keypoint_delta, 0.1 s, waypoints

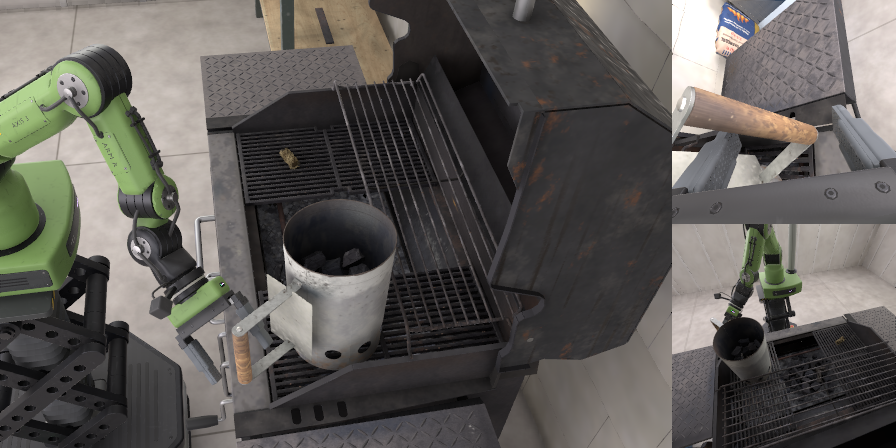R -122 940 613, 60 55 -58, -78 56 -29, 93. Camera 1888, 2 72 69, 100 -3 0

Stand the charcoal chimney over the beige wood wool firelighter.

R513516489501487497507493495
